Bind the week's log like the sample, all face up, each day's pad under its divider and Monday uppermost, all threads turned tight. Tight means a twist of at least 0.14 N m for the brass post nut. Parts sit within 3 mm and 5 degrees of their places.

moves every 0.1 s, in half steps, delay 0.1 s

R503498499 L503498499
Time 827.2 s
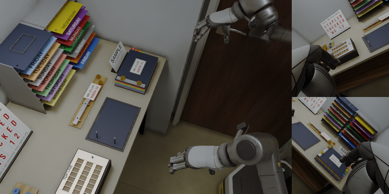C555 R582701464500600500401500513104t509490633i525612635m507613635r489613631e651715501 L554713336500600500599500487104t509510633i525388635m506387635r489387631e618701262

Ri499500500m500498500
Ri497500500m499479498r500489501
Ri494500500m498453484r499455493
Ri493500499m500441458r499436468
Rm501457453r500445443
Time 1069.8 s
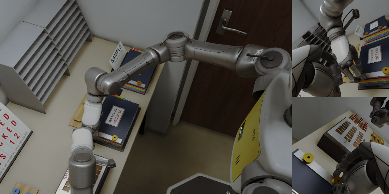C555 R471765392501600502468502405012t516537633i526566635m506564634r489545562e549706458 L467742366495596526520527406000t525432594i524442610m506457569r489459563e493661253

R506498496497612503500t501524491r500502499
R504498495498614504500t501524491
R504498495500618504500t501524491
R502498496501620503500t501525491
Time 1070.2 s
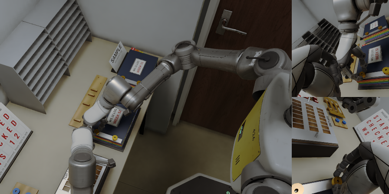C555 R471765392501600500409501458012t516537634i526566635m506564634r489547560e560720460 L467742366495596526520527406000t525432594i524442610m506457569r489459563e493661253

R502498496501622503500t501524490
R502496496501610503500t501524490m500490496
R502496496501590503500t501524490i498487495m501491496 Lt498504510
R501496498502558501500t501524491
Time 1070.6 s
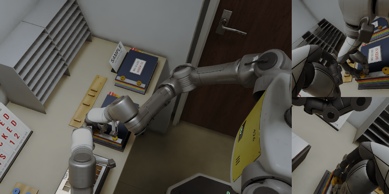C555 R471765391500600499407500538012t516536634i526566635m506564634r489547560e560736442 L467742366495596526520527406000t525432594i524442610m506457569r489459563e493661254

R501496498502528501500t501524491 Lt499501509
Rt501525491
Rt501524491 Lt499503510
Rt501524491i497488496 Lt499501507
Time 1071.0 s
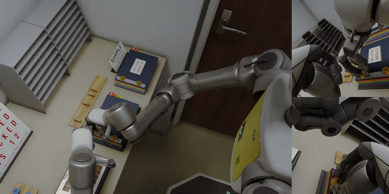C555 R471765391500600500416500555012t516536634i526565635m507564634r489547560e558738433 L467742366495596526520527406000t525431594i524442610m506457569r489459563e493661254

R501496498502496501500t500512496i499494498m499495498
R501494498502490501500t500500499i501500500m500499500
R501494498500464500500t500499500i501500500m500501500e503484540 Lt499502507
R500492500498422499500i500501500 Lt498505510
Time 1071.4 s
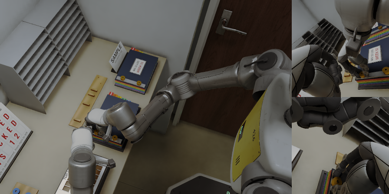C555 R471765391500600501411500545015t516534634i527566635m507565635r489547560e559737437 L467742366495596526520527406000t525431594i524442610m506457569r489459563e493661254

R504492502498390499500t500499500m500501499
R506494502498378499500i500502500e515434606 Lt499501509
R504498502497378501500t500498500i500503500m500502500 Lt499502510
R501496503497378501500i500502500 Lt498504510
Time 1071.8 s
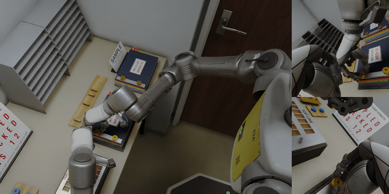C555 R471765391500600502407501463018t516533634i526568635m507567634r489547560e561724457 L467742366495596526520527406000t525431594i524442610m506457569r489459563e493661253

R501496503498380499500m501502500
R500494504496384498500 Lt499502507
R498494504496388498500r500499501e439434475 Lt499501507
R500494500496388498500t500499500m499501500r500498504 Lt499503509
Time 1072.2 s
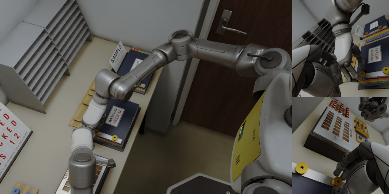C555 R471765392500600502465502406021t515532634i526569635m508569634r489547560e551706461 L467742366495596526520527406000t525432593i524442610m506457569r489459563e493661254

R502496496498384499500m499500500 Lt499501507
R502496496499380497500r500499503
R503496497501380498500r500500502 Lt499501509
R504498495501386498500i499500500r500499503
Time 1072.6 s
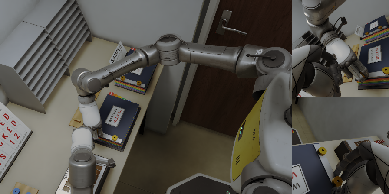C555 R470765392498600500548501412022t515531634i526569635m507569634r489545564e536700442 L467742366495596526520527406000t525432593i524442610m506457569r489459563e493661254

R505500498502404496500m500501500 Lt499501507
R505500498503444497500i499501500r500499504 Lt499502507
R506498500503480499500r500500504
Rm500500501 Lt499502508
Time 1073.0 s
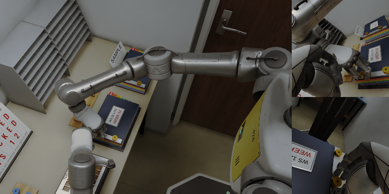C555 R470765391500600500581500441022t515531634i525570635m507570635r489544568e529696427 L467742366495596526520527406000t525432593i524442610m506457569r489459563e493661254

Rm500500501r500500502
hold
Rm500499500
Rt500503501i500497501m500496500r500500501
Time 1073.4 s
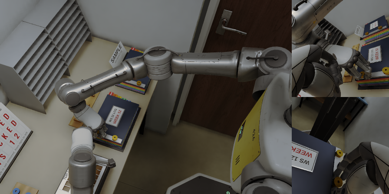C555 R470765391500600500581500442023t515531634i525570635m507570635r489544571e529696426 L467742366495596526520527406000t525432593i524442610m506457569r489459563e493661254

Rt501504501m500495500
Ri500495500m500495500
Rt500502499i500498499m500499499
Rt501509497i500496498m500497498r500500498
Rt501515495i499493498m499494497r500500497
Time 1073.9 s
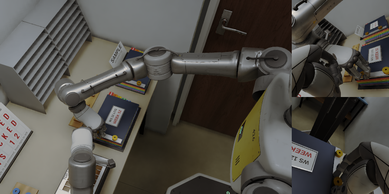C555 R470765391500600500581500441017t516533635i525567635m507566635r489544572e529696426 L467742366495596526520527406000t525432593i524442610m506457569r489459563e493661254

Rt502520493i499491497m499491496r500500497
Rt502519493r500500497
R506496502500520500500t502520494i498491497r500500497
R504496502500546500500t501519494m500491497r500500497e517508544 Lt498504511
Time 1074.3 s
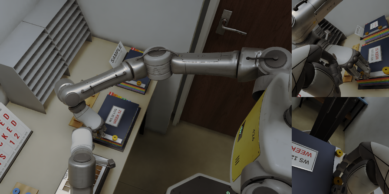C555 R470765391500600501580500440013t516536634i526565635m506565634r489544568e529696426 L467742366495596526520527406000t525432593i524442610m506457569r489459563e493661254

R506498502499576502500t502522492i498489496m500491496r500500497 Lt499501509
R506498502499602502500t502524491i498488496m500489496r500501497 Lt499501510
R506498502497616501500t502526490i498487495m499489495r500501497e571530616 Lt499502510
R506498502497620501500t502526490r500501497 Lt499501507
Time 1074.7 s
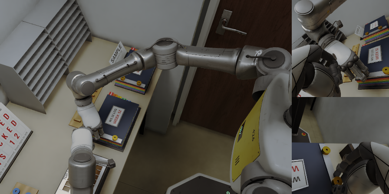C555 R470765391500600502533502406013t516536634i525565635m507564635r489544564e537701443 L467742366495596526520527406000t525431594i524442610m506457569r489459563e493661254

R506498502497620501500t502525490r500501497 Lt499502507
R506498500497616503500t502524491m500490496e576552562
R505498498497614503500t501523491r500501499e572578530
R506498496497616503500t501523491m501492496
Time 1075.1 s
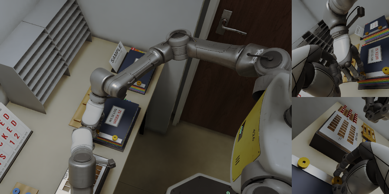C555 R471765392501600502451502413011t516537634i526566635m506563634r489546561e552707461 L467742366495596526520527406000t525431593i524442610m506457569r489459563e493661253

R504498495498616504500t501522491 Lt499504509
R504498495498618504500t501522492i498488496m500492496
R502496494501620503500t501521492 Lt499501508
R502496496501622503500t501522492 Lt499502508
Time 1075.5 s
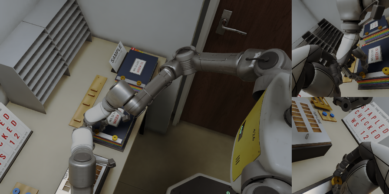C555 R471765392501600500402501479012t516537634i526566635m506563634r489546561e562725457 L467742366495596526520527406000t525432593i524442609m506457569r489459563e493661254

R500496496501610503500t501522492 Lt499503509
R502496496502588501500t501522492e470522416
R501496498502560501500t501522492 Lt499500509
Rt500521492 Lt499500510
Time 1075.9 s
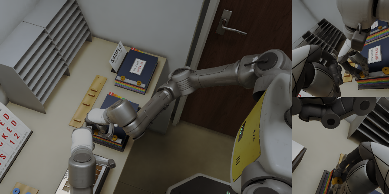C555 R471765391500600499412501548011t516537634i526564635m506564634r489546561e559737438 L467742366495596526520527406000t525432593i524442610m506457569r489459563e493661254

R502496501502508501500t500521492i497491497 Lt499501508
Rt500520493 Lt499502509
Rt500520492 Lt499503509
R502496501500498500500t500510497i499495498m500496498
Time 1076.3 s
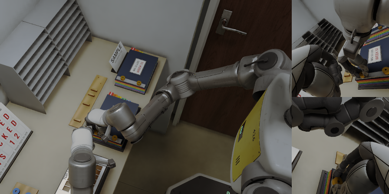C555 R471765391500600500416500554011t516537634i525565635m506564634r489546561e557737434 L467742366495596526520527406000t525432594i524442610m506457569r489459563e493661254

R502494501500492500500t500501500i501500500m500499500 Lt498505511
R502492501500464500500t500499500m500501500
R502492501500420500500i500501500e516468582
R504494502500390500500t500500499m500501499e520448608
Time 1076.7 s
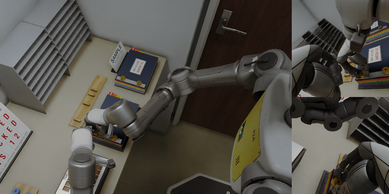C555 R471765391500600501407500538015t516534634i526565635m506566635r489546561e558736437 L467742366495596526520527406000t525432594i524442610m506457569r489459563e493661254

R505496504498380499500i500502500
R503496503498378499500t500498500i500503500m500503500
R503498503496376498500m500503500
R501498503496380498500i500501500m500503500
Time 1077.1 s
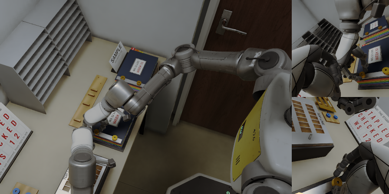C555 R471765391501600502418502443019t516533634i526568635m506568635r489546561e559717461 L467742366495596526520527406000t525432594i524442610m506457569r489459563e493661254

R500496504496388498500r500499502
R499494502496390498500t500499500i500501500m501501500r500499506
R500494500496386498500t500499500m501500501r500499506
R502494496496382498500m501500501r500499506
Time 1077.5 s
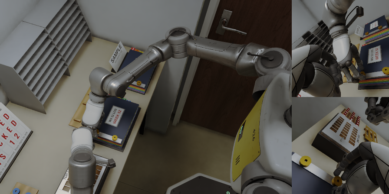C555 R471765392500600502475502403021t516532634i526569635m506570634r489545564e551704462 L467742366495596526520527406000t525432594i524442610m506457569r489459563e493661254

R503496497499380497500r500499504 Lt499501509
R503498497501380498500r500499503
R504500495501386498500r500499502 Lt499504509
R506500496502404496500r500500502 Lt498505510
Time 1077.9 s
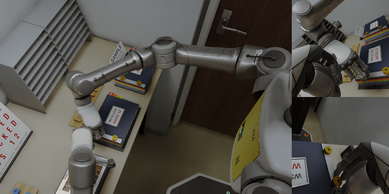C555 R470765391498600499564501424022t515531634i526570635m507570635r489544570e532698436 L467742366495596526520527406000t525431594i524442610m506457569r489459563e493661254

R507498499502446496500
R508498501503482499500m500501500r500500501 Lt499501509
Lt499502508
Lt498504510
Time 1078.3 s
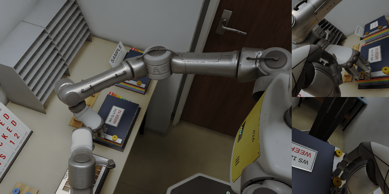C555 R470765391499600500581500441022t515531634i526570635m507570635r489544571e529696427 L467742366495596526520527406000t525431594i524442610m506457569r489459563e493661254

Lt499501509
Rm500499500 Lt499502507
Rt500503500i500497500m500496500
R504496502t501504500i500496500m500495500 Lt499501507
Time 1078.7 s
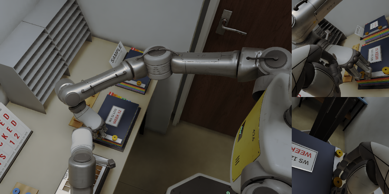C555 R470765391500600500581500441021t515532634i526569635m507570635r489543571e529696427 L467742366495596526520527406000t525432593i524442610m506457569r489459563e493661253

Rm500495500 Lt499501507
Rt500501500i499496500m500496500 Lt499500508
Rt500506498i499497499m500497498r500500499 Lt499501510
Rt501517494i498493497m499493496r500500497
Rt503527490i498489496m499489494 Lt499502508
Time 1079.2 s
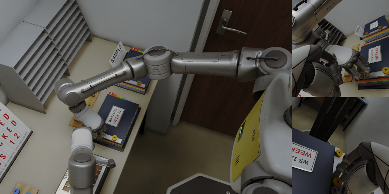C555 R470765391500600500581500441015t516534634i526566635m507565635r489543571e529696426 L467742366495596526520527406000t525432594i524442610m506457569r489459563e493661254

Rt502525490i498489496r500500497
R506496500500518500500t502525491i498488496r500500497
R506496500500544500500t502524491i498487496m500489496r500500497e515508543
R506498502500576500500t502524491m500490496r500500497
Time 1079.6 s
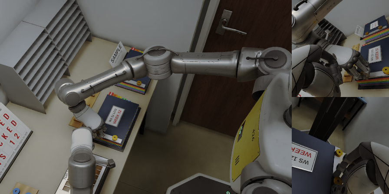C555 R470765391500600500578500438011t516537633i526565635m506564634r490544567e529696428 L467742366495596526520527406000t525432593i524442610m506457569r489459563e493661254

R506498502499602502500t502525490i498488496r500501497
R506498502499618502500t502524491i497489496r500501497e569530617
R505498504497622501500t501523491m500492496r500501497
R504498502497620501500t501522492i498490496
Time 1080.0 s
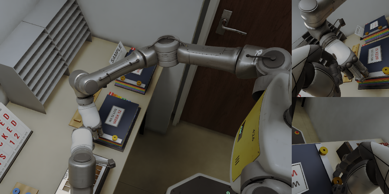C555 R470765391500600502512502401011t516536633i526565635m506563634r489545563e544702454 L467742366495596526520527406000t525432593i524442610m506457569r489459563e493661253

R504498500497612503500t501521492r500501498e570544561
R504498500498610504500t501521492i498489496e567568532
R505498498498610504500t501521492r499501499
R503498497498612504500t501522492i497489496m499490496r499501499
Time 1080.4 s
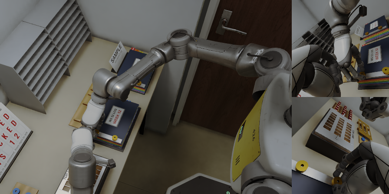C555 R471765392501600502436502423011t516537633i526565635m507564634r489546561e557713462 L467742366495596526520527406000t525432593i524442610m506457569r489459563e493661253

R503498497498616504500t501522491 Lt498504511
R503498497501620503500t501523491
R502498496501620503500t501522491i498488496 Lt499501510
R501498498501612503500t501523491 Lt499501509
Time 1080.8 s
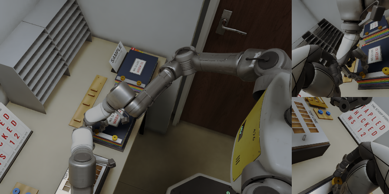C555 R471765391501600500401501486011t516537633i526565635m506564635r488546560e561727454 L467742366495596526520527406000t525432594i524442610m506457569r489459563e493661254

R501496498501594503500t501523491e471528414 Lt499504509
R501496498504566502500t501523491 Lt499502507
R501498498504534502500t500522492i497489496m500491496
R502496501502512501500t500521492i497490496
